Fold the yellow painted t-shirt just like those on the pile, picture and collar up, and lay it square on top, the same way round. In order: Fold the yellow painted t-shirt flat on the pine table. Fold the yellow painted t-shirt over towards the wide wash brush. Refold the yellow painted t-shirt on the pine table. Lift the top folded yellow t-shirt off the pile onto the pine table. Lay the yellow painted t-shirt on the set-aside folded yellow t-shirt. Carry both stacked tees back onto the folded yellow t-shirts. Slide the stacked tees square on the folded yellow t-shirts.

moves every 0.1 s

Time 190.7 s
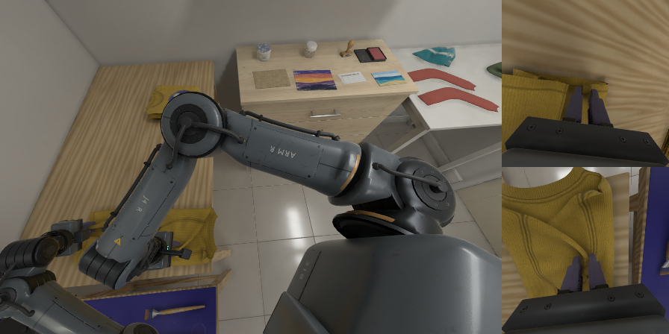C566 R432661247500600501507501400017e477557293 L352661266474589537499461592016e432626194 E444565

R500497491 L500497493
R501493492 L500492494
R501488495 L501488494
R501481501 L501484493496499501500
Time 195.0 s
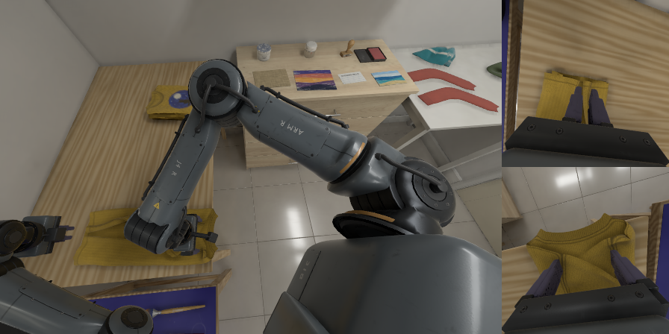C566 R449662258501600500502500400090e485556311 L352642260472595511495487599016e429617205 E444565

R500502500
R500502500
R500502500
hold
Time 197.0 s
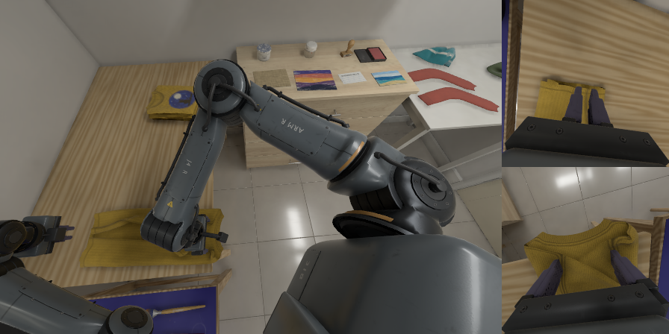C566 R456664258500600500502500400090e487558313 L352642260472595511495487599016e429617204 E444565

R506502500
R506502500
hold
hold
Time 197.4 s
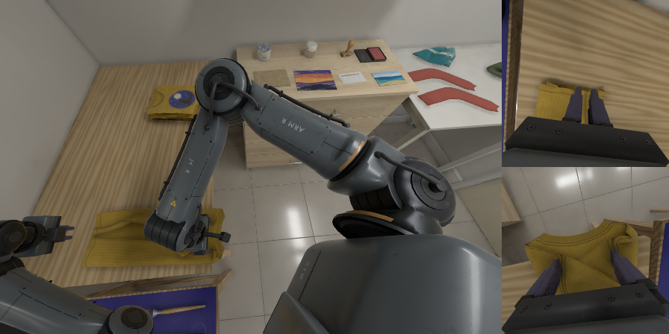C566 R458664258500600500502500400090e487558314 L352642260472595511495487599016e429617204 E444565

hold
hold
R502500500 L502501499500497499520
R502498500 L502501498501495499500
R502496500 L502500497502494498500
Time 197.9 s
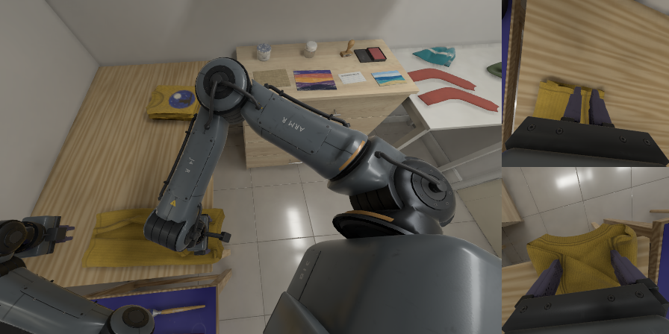C566 R458664258500600500502500400090e487557314 L353642259472595511490486599026e429617205 E444565

R501495499 L502500496502493498500
R500494500 L501500496501493498500
R500493500 L501500496501493498500
R500493500 L502500496502493497500
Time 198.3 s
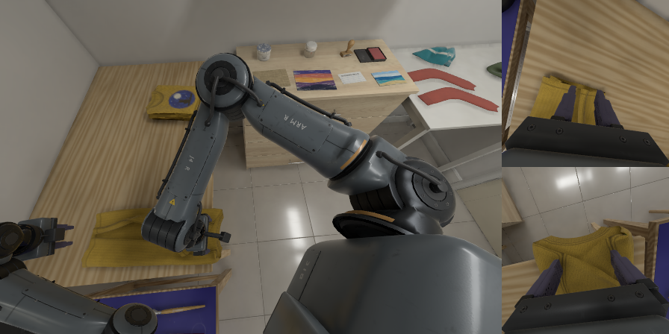C566 R458661258501600500502500400090e488556315 L353642258474596510481484597036e431618205 E444565

R500493500 L503501496502492497500
R499492501 L502500496501492498500
R499492501500500500460 L501500496501492497500
R498492501500500500460 L502500495502491497500
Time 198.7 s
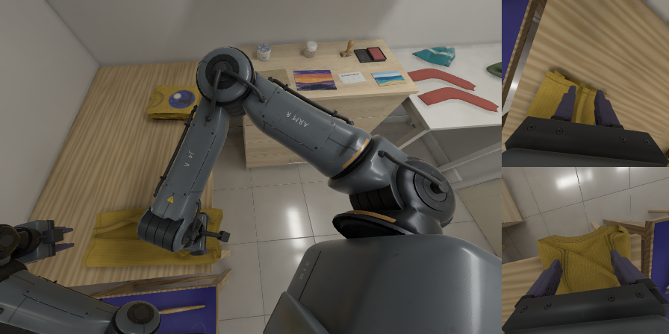C566 R458657258501600500502500400090e489554315 L354642256478597510466483593036e432619206 E444565

R497491501500499500460 L502500495502491497500
R496490502500496500460 L503501495502491497500
R495490503500493500463 L502500495502490497500
R494490503500490500500 L502500495502490497500
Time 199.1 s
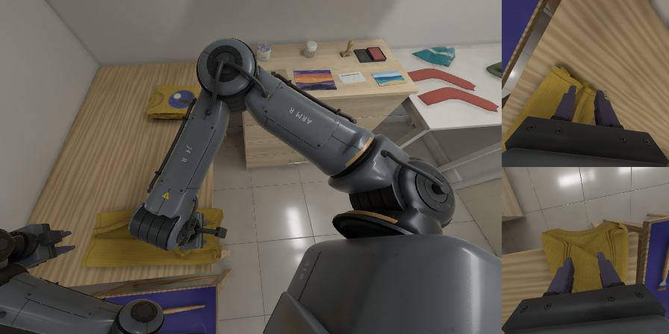C566 R456653259500600500510500400038e490551315 L355642253481598510452482586036e433620207 E444565

R493490503500488500500e502488499 L502500496502490497500
R491490504500487500500e502487498 L502501495502490497500
R490490505500487500500e502489498 L502500495502490497500
R488489505500487500500 L503500495502490497500
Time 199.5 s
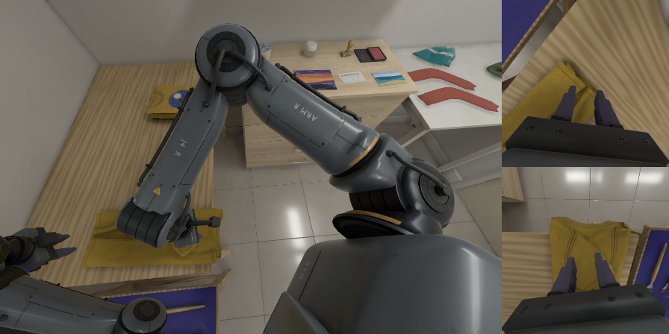C566 R452648261500600500529500404036e490546315 L356642251484598510438482577036e435621207 E444565

R487490506500487500500 L503500495502490496500
R485491507500487500500 L502501495502490496500
R484491507500486500500 L502501495502490497500
R482491507500485500500 L502501495502490497500
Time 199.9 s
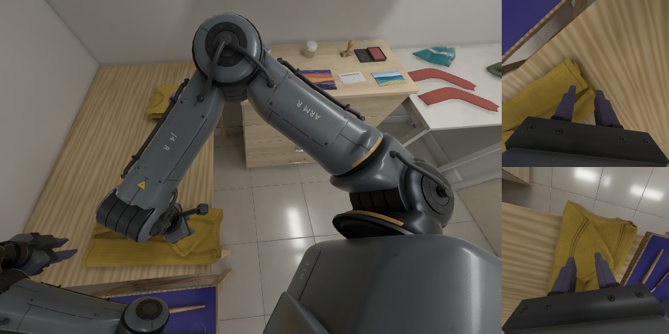C566 R445644264501600500549500413036e491542313 L357643249487599511426483565036e436621207 E444565

R480492508500485500500 L502500496503490497500
R479493508500485500500 L502500496503490497500
R478494508500485500500e496492489 L502500495502489496500
R477495508500485501500 L503501495502490496500
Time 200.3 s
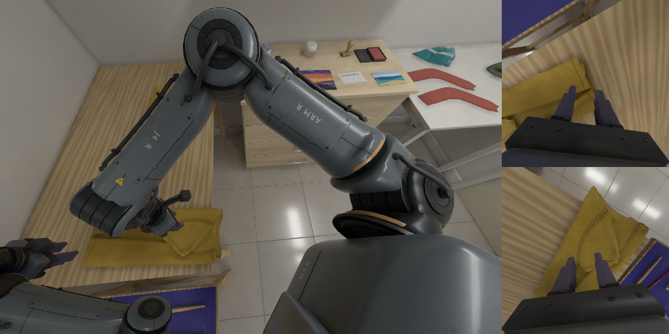C566 R436641268501600500568499427036e489539309 L358643247491599513416485552036e437622207 E444565

R477495508500485501500 L502500495502490497500
R478496507500485500500 L502501496502490497500
R477496507500485500500 L502501496502490497500
R477497507500486500500 L502501496502490497500
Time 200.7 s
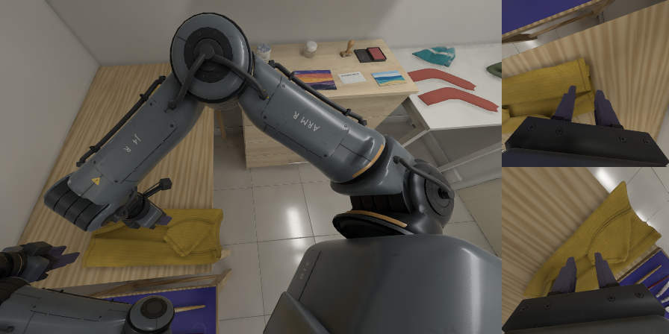C566 R426639271501600500583499444036e486538304 L359643245493599515408488538036e438623207 E444565

R478497507500486500500 L502500496502491497500
R479498506500486501500 L502500496502491497500
R479498505500486501500 L502500496502491497500
R480499505500487500500 L502501497502491497500
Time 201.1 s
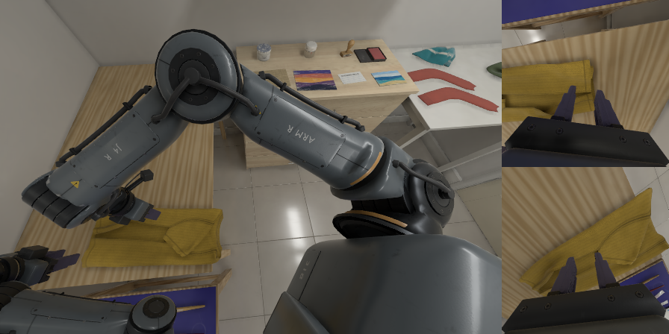C566 R416638274501600499593499464036e483539297 L360643243496598518403491524036e439624207 E444565

R481499504500488500500 L502501497502492497500
R482499504500488501500e492508487 L502500497502492497500
R483499504500488501500e492511489 L502500497501492497500
R484500503500488500500e492513487 L501501497501492497500e501504496
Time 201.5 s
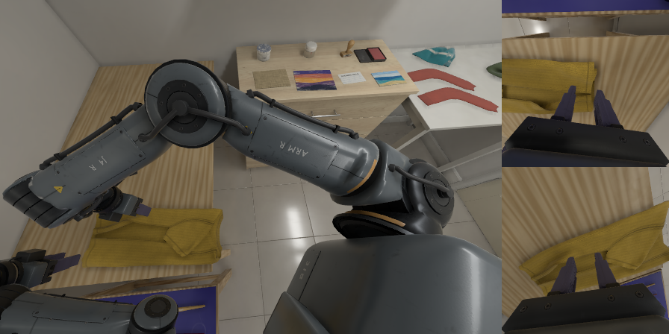C566 R408638276501600499598499482036e480542291 L361644242498598520401496511036e440625207 E444565

R484500503500489500500e493511485 L501501497502493498500
R485500502500490500500e493511484 L502500497502494498500
R487500503501491500500e493512485 L502500497501493498500e501503495
R488500503501491500500e494512485 L501500498501494498500
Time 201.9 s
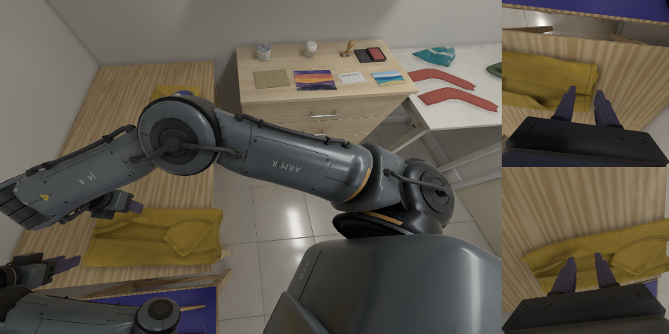C566 R403638277501600500600499496036e476548284 L361644241499598522400498502036e441627206 E444565

R489500502500492500500 L501501498501495498500
R493500501500495501500
L500500499500499500500e500503496
R499500501500500500500
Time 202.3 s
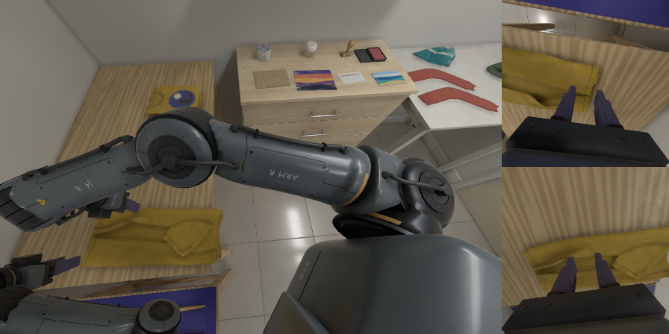C566 R400638278500600500600500504036e475550281 L362644240499597523400500497036e441628205 E444565

hold
R500500499
hold
L500500501
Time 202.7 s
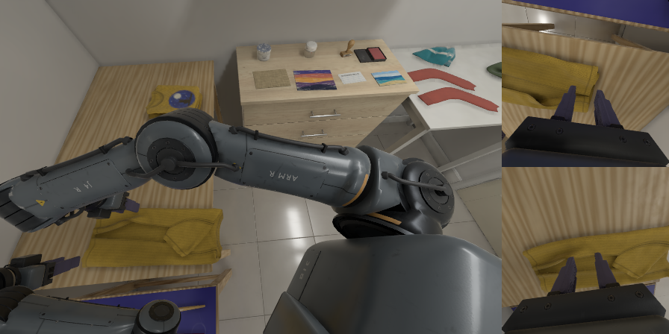C566 R400638278501600500600499504036e475550280 L362644240499597522400500497036e441628204 E444565

R501500502 L500500502 B500500501
R501500503500501500500 L501500504 B500500503
R502500505 L501500506500501500500 B500500505
R503500506500501500500 L501500508500502500500 B500500507
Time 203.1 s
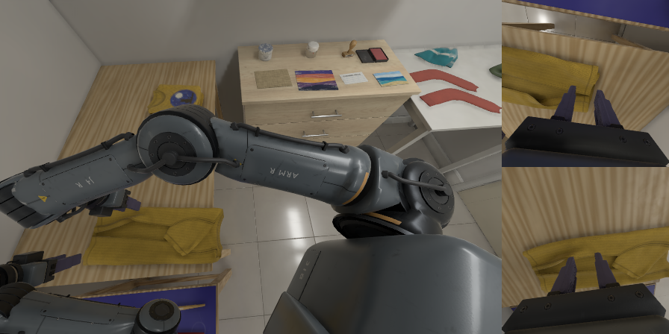C566 R400638280501600500600499503036e475550282 L362644242499597522400500498036e441627205 E444565

R504499508500502500500 L502500510500502500500 B500500508
R505500509500503500500 L503500512500502500500 B500500510
R506500511500503500500 L503500514500502500500 B500500512
R507500512500502500500 L503500516500503500500 B500500514
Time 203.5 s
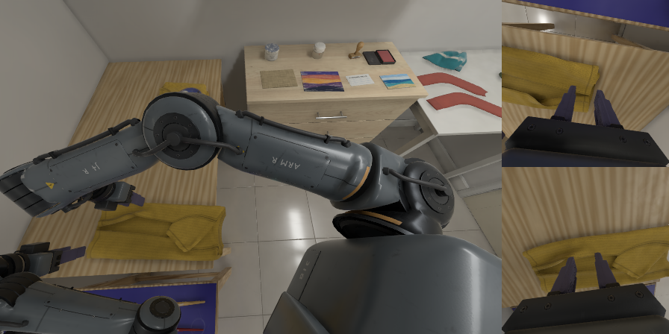C566 R403638284500600500600500499036e477548287 L363644248500597522400500501036e441626207 E444565

R508499515500503500500 L504500518500503500500 B500500515
R509500515500503500500 L504500520501503500500 B500500516
R509500516500504500500 L505500521501504500500 B500500518
R510500517500504500500 L506500522500504500500 B500500520
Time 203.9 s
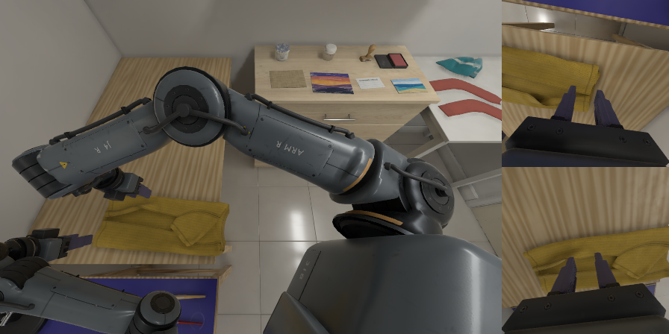C566 R407638291500600500600500493036e480546295 L366644257502597523400500507036e441624210 E444565

R511500517500504500500 L506500523500504500500 B500500520
R512500518500504500500 L507499524500504500500 B500500521
R513500519500504500500 L508500526500504500500 B500500522
R514500519500505500500 L509500526500505500500 B500500523
